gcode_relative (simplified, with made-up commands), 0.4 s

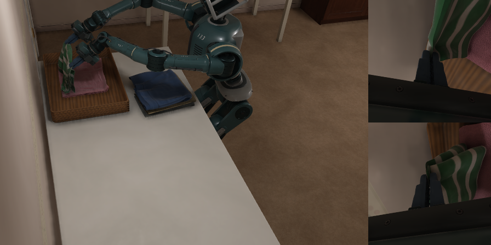R 751 -191 961, 79 4 -61, -60 -10 -79, 4. L 730 12 955, 78 5 -62, -62 -10 -78, 3. Base. Camera 617 1720 2097, -20 -72 -66, -98 20 7

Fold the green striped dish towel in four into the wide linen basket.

T1 G91 G1 X-27.1 Y-4.3 Z-18.7 A0.2 B4.4 C-0.1 S5.4
T2 G91 G1 X-27.0 Y-4.5 Z-18.0 A0.2 B4.3 C-0.1 S0.0
